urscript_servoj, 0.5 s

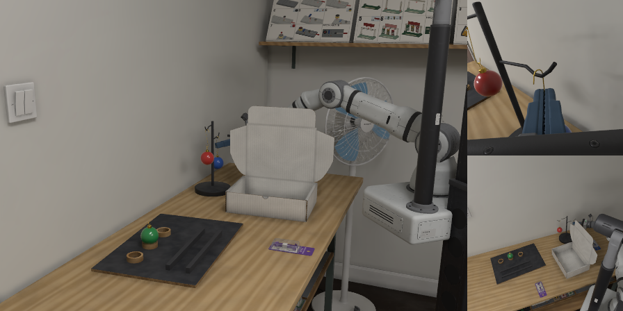R joints -30 67 59 95 72 -119, 625 564 165, -21 97 -12, 97 19 -12, 0. Torso joints 490. Base. Camera -1229 1124 612, 92 -31 -25, -32 -95 1
servoj([-0.5169, 1.1706, 1.0367, 1.6586, 1.2543, -2.0839])
rq_move(254)
set_torso([0.490])
set_base([0.000, 0.000, 0.0000])

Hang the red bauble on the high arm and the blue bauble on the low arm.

servoj([-0.5154, 1.1816, 1.0168, 1.6444, 1.2686, -2.0731])
rq_move(227)
set_base([0.000, 0.000, -0.0001])
